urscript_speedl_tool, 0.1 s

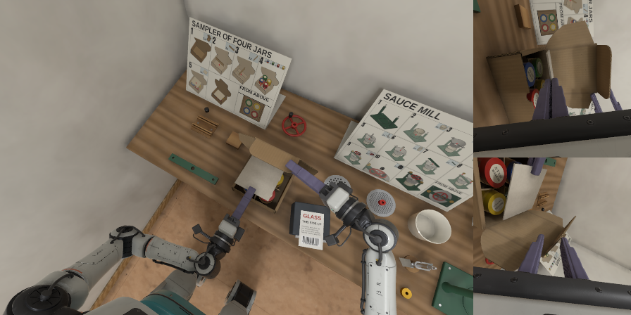R 125 614 179, -63 31 71, -38 -92 6, 34. L 2 728 131, 49 20 85, 10 -98 18, 2. Base. Camera 1624, -6 94 33, 100 6 0

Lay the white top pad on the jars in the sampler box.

speedl(in_tool([-0.016, 0.026, -0.012, 0.01, -0.02, 0.68]), a=5) # right
rq_move(187) # right
speedl(in_tool([-0.052, -0.002, 0.007, 0.00, 0.00, 0.00]), a=5) # left
rq_move(255) # left
set_base([0.000, 0.000, 0.00])
